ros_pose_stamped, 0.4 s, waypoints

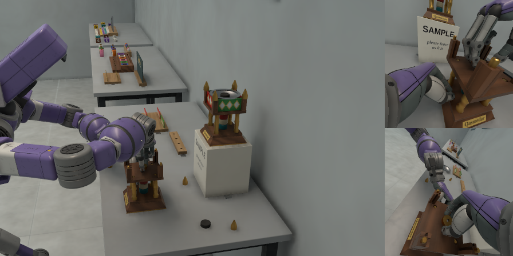R 538 -57 146, 0 0 -100, 25 97 0, 26, tips 15 24 125, 24 66 126, 7 66 125, -10 41 66. L 538 -2 49, 0 -71 -70, -100 0 0, 0, tips 17 -38 125, 16 -56 126, 6 -44 74, -10 -40 66. Base. Camera 392 -1307 833, 23 89 -40, 97 -24 2
right_pose: {position: {x: 0.5376, y: -0.0566, z: 0.1462}, orientation: {x: 0.126, y: 0.992, z: -0.001, w: 0.000}}
right_gripper: {position: 0.0262}
right_thumb: {thumb_x: 0.0147, thumb_y: 0.0244, thumb_z: 0.1246}
right_index: {index_x: 0.0240, index_y: 0.0657, index_z: 0.1255}
right_middle: {middle_x: 0.0067, middle_y: 0.0655, middle_z: 0.1252}
right_ring: {ring_x: -0.0100, ring_y: 0.0406, ring_z: 0.0656}
left_pose: {position: {x: 0.5375, y: -0.0016, z: 0.0488}, orientation: {x: 0.652, y: -0.653, z: 0.274, w: 0.271}}
left_gripper: {position: 0.0000}
left_thumb: {thumb_x: 0.0166, thumb_y: -0.0379, thumb_z: 0.1246}
left_index: {index_x: 0.0162, index_y: -0.0563, index_z: 0.1257}
left_middle: {middle_x: 0.0062, middle_y: -0.0435, middle_z: 0.0744}
left_ring: {ring_x: -0.0099, ring_y: -0.0403, ring_z: 0.0661}
base: {forward: 0.0000, left: 0.0000, turn_left: 0.000}

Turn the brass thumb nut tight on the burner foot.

right_pose: {position: {x: 0.5368, y: -0.0576, z: 0.1454}, orientation: {x: 0.442, y: 0.897, z: -0.002, w: 0.000}}
right_gripper: {position: 0.0068}
right_thumb: {thumb_x: 0.0169, thumb_y: 0.0442, thumb_z: 0.1199}
right_index: {index_x: 0.0229, index_y: 0.0568, index_z: 0.1230}
right_middle: {middle_x: 0.0054, middle_y: 0.0583, middle_z: 0.1223}
right_ring: {ring_x: -0.0100, ring_y: 0.0406, ring_z: 0.0626}
left_pose: {position: {x: 0.5379, y: -0.0018, z: 0.0428}, orientation: {x: 0.655, y: -0.654, z: 0.270, w: 0.266}}
left_thumb: {thumb_x: 0.0084, thumb_y: -0.0361, thumb_z: 0.1245}
left_index: {index_x: 0.0158, index_y: -0.0560, index_z: 0.1251}
left_middle: {middle_x: 0.0064, middle_y: -0.0435, middle_z: 0.0745}
left_ring: {ring_x: -0.0099, ring_y: -0.0406, ring_z: 0.0660}
base: {forward: 0.0003, left: -0.0006, turn_left: 0.001}
